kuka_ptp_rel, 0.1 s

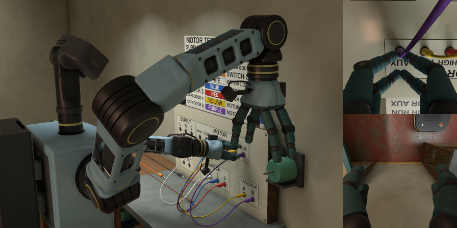R joints 18 136 4 93 -42 108 95, 317 -419 444, 0 0 -100, 0 100 0, 112, tips 19 -66 131, 19 66 131, -19 66 131, -19 -66 131. L joints 67 43 -75 105 0 -61 -11, 665 152 236, 98 0 -22, 1 100 0, 3, tips 19 9 130, 19 -10 130, -19 -5 130, -19 7 130. Torso joints 684. Base. Camera -230 -1094 691, 45 87 -20, 89 -46 -3

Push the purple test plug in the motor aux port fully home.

R: PTP_REL {A1 0.26, A2 -0.03, A3 -0.08, A4 0.13, A5 0.00, A6 0.06, A7 0.04}
L: PTP_REL {A1 -0.05, A2 0.16, A3 0.04, A4 0.31, A5 -0.05, A6 -0.14, A7 0.02}
L: GRIP(18.5)
L: SET_thumb({thumb_x 0.0, thumb_y 3.3, thumb_z 0.1})
L: SET_index({index_x 0.0, index_y -4.3, index_z 1.0})
L: SET_middle({middle_x 0.0, middle_y -5.5, middle_z 0.9})
L: SET_ring({ring_x 0.0, ring_y 4.2, ring_z 1.0})
SET_base({forward 0.4, left 0.0, turn_left -0.05})
